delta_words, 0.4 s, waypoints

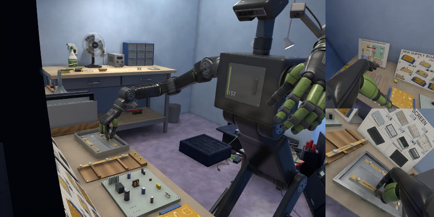R -233 482 1091, 0 100 0, -78 0 -63, 0, tips 16 37 124, 16 55 125, 6 44 74, -10 41 66, -21 39 59. L 228 125 454, -53 84 14, 24 -1 97, 96, tips 15 12 123, 21 -106 124, 4 -106 125, -13 -107 122, -28 -104 102. Base. Camera 513, 1 29 96, 100 -5 0

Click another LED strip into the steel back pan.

R right 1 down 4 away 2 tipaway 0 open 1t500505500i501496500m500500500r500500500l500500500 L right 0 B500500500
